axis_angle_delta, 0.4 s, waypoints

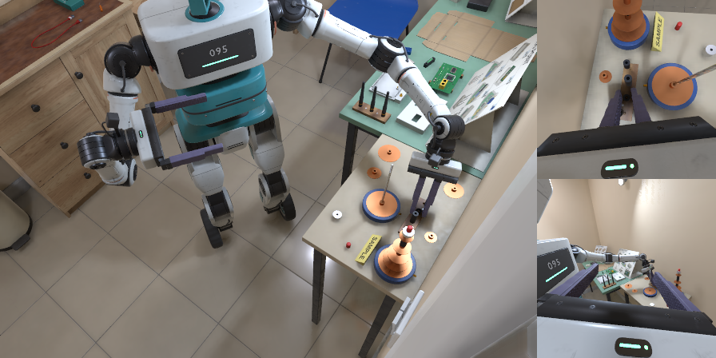R 368 -91 396, 3 100 -7, 97 -5 -24, 128. L 601 402 28, 33 -32 -88, -69 -73 1, 22. Base. Camera 1034 -142 1074, -56 14 -82, 36 93 -8

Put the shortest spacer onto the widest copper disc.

right rotation: 0.21 -0.05 -0.98 0.1
left position: 0.0 0.0 1.5; rotation: 0.68 -0.57 0.46 0.1; gripper: 0.0
base: 0.0 0.0 0.0
